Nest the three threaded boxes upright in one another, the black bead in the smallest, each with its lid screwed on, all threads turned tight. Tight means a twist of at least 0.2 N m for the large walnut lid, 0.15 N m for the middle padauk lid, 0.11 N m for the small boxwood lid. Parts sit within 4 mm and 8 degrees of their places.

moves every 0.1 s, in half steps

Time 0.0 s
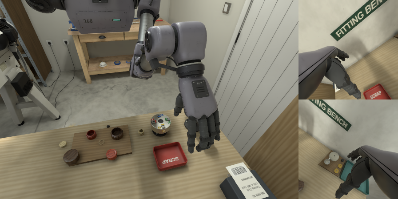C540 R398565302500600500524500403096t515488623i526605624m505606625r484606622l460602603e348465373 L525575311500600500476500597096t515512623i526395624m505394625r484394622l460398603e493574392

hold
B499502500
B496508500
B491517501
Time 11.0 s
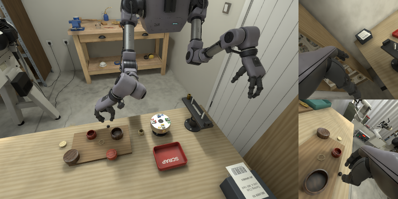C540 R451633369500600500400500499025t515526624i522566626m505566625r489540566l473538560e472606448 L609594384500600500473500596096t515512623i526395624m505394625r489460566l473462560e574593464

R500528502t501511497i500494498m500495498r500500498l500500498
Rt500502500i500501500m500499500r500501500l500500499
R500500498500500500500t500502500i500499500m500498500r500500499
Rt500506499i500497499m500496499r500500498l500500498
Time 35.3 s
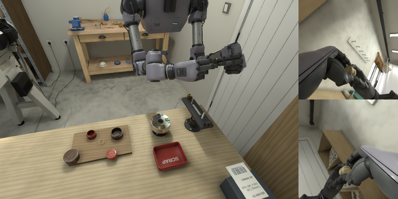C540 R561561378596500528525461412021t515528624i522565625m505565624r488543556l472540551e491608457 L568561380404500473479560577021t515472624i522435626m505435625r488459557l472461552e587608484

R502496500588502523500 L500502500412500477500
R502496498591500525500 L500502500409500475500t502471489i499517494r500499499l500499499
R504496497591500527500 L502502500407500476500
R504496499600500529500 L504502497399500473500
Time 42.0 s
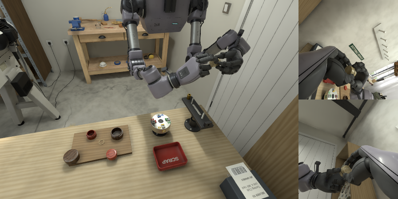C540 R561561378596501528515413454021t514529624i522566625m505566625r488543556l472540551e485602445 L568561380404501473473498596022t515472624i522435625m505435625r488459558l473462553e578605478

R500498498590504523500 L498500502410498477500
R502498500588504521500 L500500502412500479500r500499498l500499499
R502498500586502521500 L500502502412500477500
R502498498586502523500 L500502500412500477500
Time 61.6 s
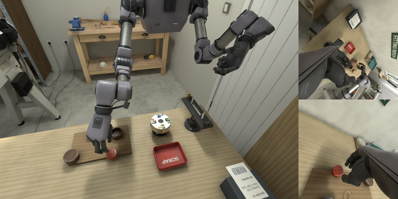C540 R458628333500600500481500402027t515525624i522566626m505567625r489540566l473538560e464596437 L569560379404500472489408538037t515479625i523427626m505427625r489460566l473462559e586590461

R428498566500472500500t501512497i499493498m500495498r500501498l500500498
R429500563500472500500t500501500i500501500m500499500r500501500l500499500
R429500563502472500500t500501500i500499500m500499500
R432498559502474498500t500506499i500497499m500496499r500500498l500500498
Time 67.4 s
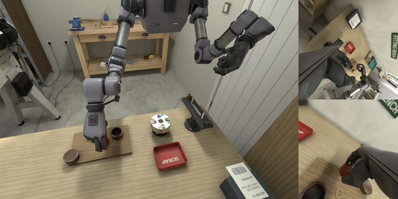C540 R454628336499600499511499401036t515522624i523573625m505573625r488542556l472540551e456596438 L569560380404500472489408538037t515479625i523427626m505427625r489460566l473462559e586590461

R427500564502496498500
R427500562
R429500561500498500500
R439500553500498500500
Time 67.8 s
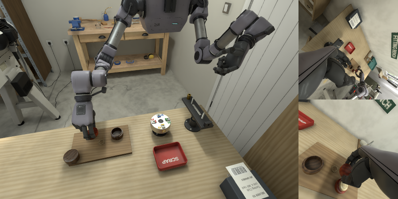C540 R439627349499600499513499401036t515522624i523573625m505573625r488542556l472540551e436597451 L569560380404500472489408538037t515479625i523427626m505427625r489460566l473462559e586590461

R453500540
R470500524502498500500
R488500511
hold
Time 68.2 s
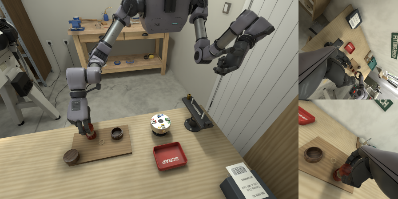C540 R434627354500600500514500401036t515522624i523573625m505573625r488542556l472540551e426595458 L569560380404500472489408538037t515479625i523427626m505427625r489460566l473462559e586590461

hold
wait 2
R500514502500500498500
R503526504499500496500
R503530504
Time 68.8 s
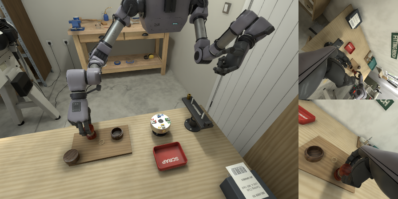C540 R434630354501600500514500401036t515522624i523573625m505573625r488542556l472540551e426595458 L569560380404500472489408538037t515479625i523428626m505427625r489460566l473462559e586590461

R502526500
R500518500498498500500
R500510500498494500500
R498506498500490500500
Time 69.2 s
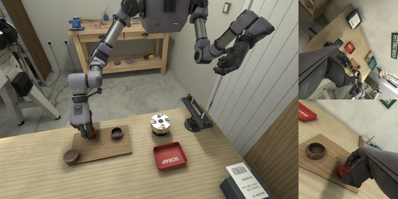C540 R435634354501600499516499401036t515522624i523573625m505573625r488542556l472540551e427596459 L569560380404500472489408538037t515479625i523427626m505427625r489460566l473462559e586590461

R498504498500486500500
R500504498500482500500
R500506500500480500500
R500506500500478500500
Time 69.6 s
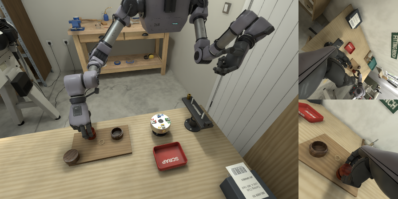C540 R434635354501600499528499404036t515522624i523573625m505572625r488542556l472540551e426595458 L569560379404500472489408538037t515479625i523427626m505427625r489460566l473462559e586590461

R500504500500478500500
R500504502500478500500
R500504502500482500500
R500504502502490500500
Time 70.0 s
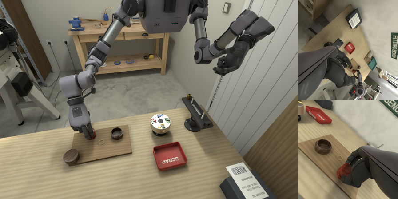C540 R434635354501600499542498409036t515522624i523573625m505572625r488542556l472540551e424593456 L569560379404500472489408538037t515479625i523427626m505427625r489460566l473462559e586590461

hold
hold
hold
Lt500503500i500497500m500497500
R500506502500504500500 Lt500507500i501493500m500494500
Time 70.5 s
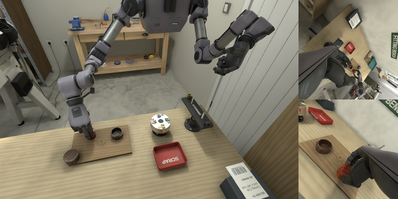C540 R434635354501600499543499410036t515522624i523573625m505572625r488542556l472540551e424592456 L569560379404500472489408538038t515479625i523427626m505427625r489460566l473462559e586590461

R500506502500524500500 Lt500509500i501491500m500491500
R501506504502548500500
R503506504502566500500
R502506502502578500500 Lm500499500
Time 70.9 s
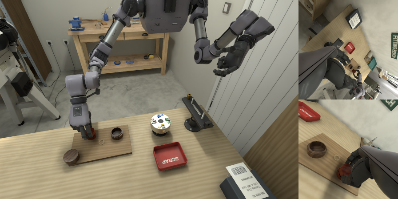C540 R434635354502600499514499401036t515522624i523573625m505572625r488542556l472540551e427597459 L569560379404500472489408538055t515488625i524418626m505418625r489460566l473462559e586590461

R502506502502578502500
R502506502502572502500
R502506502500554502500
R502506502500534502500
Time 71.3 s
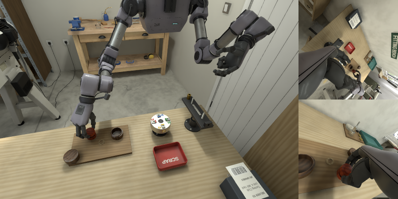C540 R434635353501600498466499406036t515522624i523573625m505572625r488542556l472540551e439603458 L569560379404500472489408538055t515488625i524418626m505418625r489460566l473462559e586590461

hold
R500502502502506500500
R498480502
R500454502
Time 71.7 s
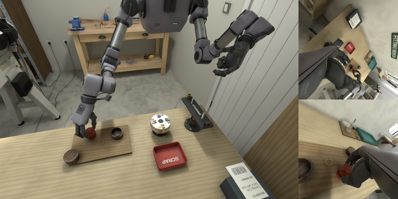C540 R434634354501600499459499409036t515522624i523573625m505572625r488542556l472540551e440603457 L569560380404500472489408538055t515488625i524418626m505418625r489460566l473462559e586590461

R510424500504494497500
R527412501507484493500t505530491r500501499l500501499
R558426503513468483500
R585448505520450476500
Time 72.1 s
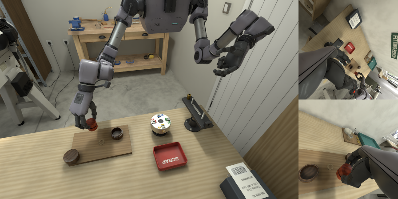C540 R441618355506600504471506405036t516522624i523573625m505572625r488543556l472540551e437599452 L569560380404500472489408538055t515488625i524418626m505418625r489460566l473462559e586590461

R601462506521440471500 L502500500
R609464507518438468500
R612466508513438465500t502530490m500487496
R610466510507438464500
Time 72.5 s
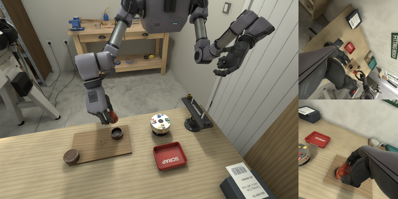C540 R464611357521595523517520404036t517522624i523573625m505572625r488543555l472541551e442594443 L569560379404500472489408538055t515488625i524418626m505418625r489460566l473462559e586590461

R611464512498438462500
R613464514494440460500
R609466515492444459500
R607468515487446456500
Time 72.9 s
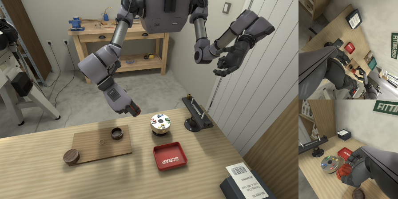C540 R488603361534588533561507421036t516522624i523573625m505572625r488543555l472541550e449592437 L569560380404500472489408538055t515488625i524418626m505418625r489460566l473462559e586590461

R603468516480448453500
R599470517476452452500t501530491
R597472517473454448500
R593476516471458447500
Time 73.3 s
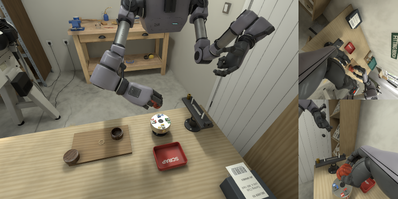C540 R509597365550579535582471450036t515522624i523573625m505572625r488543555l472541550e456592434 L569560380404500472489408538055t515488625i524418626m505418625r489460566l473462559e586590461

R587480517469464445500
R579484517468470443500
R573488516466472444500
R570484514466476442500
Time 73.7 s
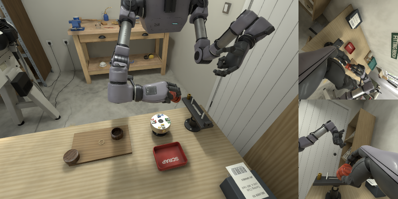C540 R527593369570563533570431481036t514521624i523572625m505572625r488543555l472541550e464592433 L569560380404500472489408538055t515488625i524418626m505418625r489460566l473462559e586590461

R564470514465480440500
R554452514465486438500
R543428512467492437500
R537412511469496437500
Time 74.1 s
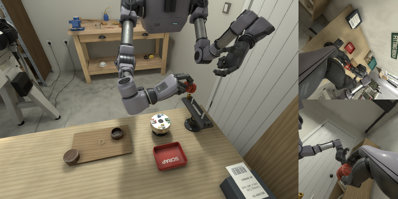C540 R539584371587538531538408505036t514521624i523572625m505572625r488543555l472541550e472589430 L569560379404500472489408538055t515488625i524418626m505418625r489460566l473462559e586590461

R535406511469496437500
R535412511468496441500
R539440511465498456500
R543468512462498471500t504530490
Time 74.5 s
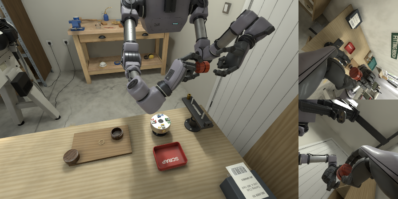C540 R548563374596502528493405532036t514521624i523572625m505572625r488543555l472541550e480583425 L569560379404500472489408538055t515488625i524418626m505418625r489460566l473462559e586590461

R545488511462498483500
R543496512465500491500
R541500510474500493500
R536500509481500496500
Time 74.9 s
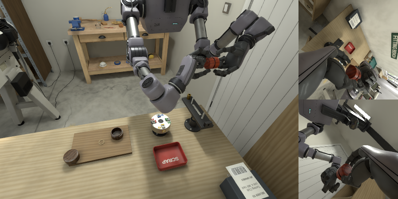C540 R557561376596499528483417554036t515522624i523573625m505572625r488543555l472541550e489574421 L569560380404500472489408538055t515488625i524418626m505418625r489460566l473462559e586590461

R524500505
R509500502496500501500
hold
hold
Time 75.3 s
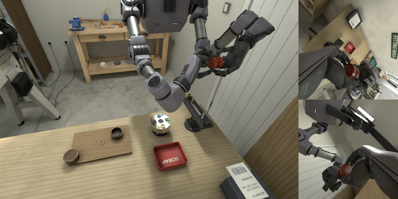C540 R560561377596499528483420558036t515522624i523573625m505572625r488543555l472541550e491572420 L569560380404500472489408538055t515488625i524418626m505418625r489460566l473462559e586590461

hold
hold
R502500498500498498500 L498502500t500496500i500503500m500504500
R504500497501496496500 L498504498t500493500i499507500m500507500
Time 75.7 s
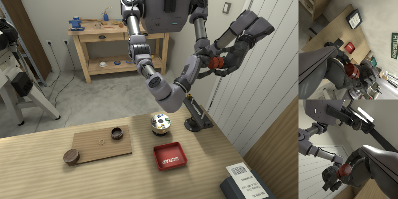C540 R560561377596499529481420557036t515522624i523573625m505572625r488543555l472541550e491571420 L569561380404500472489408538052t515487625i524420626m505420625r489460566l473462559e586590461

L498504498t500490500i499510500m500510500
Lt500489500i499511500m500510500
R500500502 Lt500501500i499506500m500505500
R500500502506498501500 L500500500496500499500i500501500
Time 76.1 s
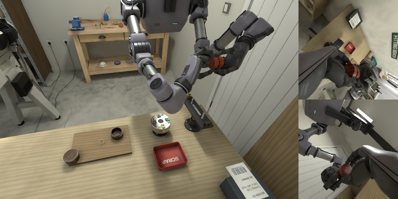C540 R560561377595498530480420557036t515522624i523573625m505572625r488543555l472541550e492568419 L569561379404500472489408538040t515483625i523428626m505429626r489460566l473462559e586590462

R502500500535500509500 L498498500465500491500t501487497i499507498m500504498r500500499l500500499
R502502500569500521500 L498498500429500482500t502474494i499511497m500510496r500500497l500500497
R497506505597500525500 L497502505405500474500t502466490i499517495m500514495
R497504505608500527500 L499500504394500472500t502469491r500500497
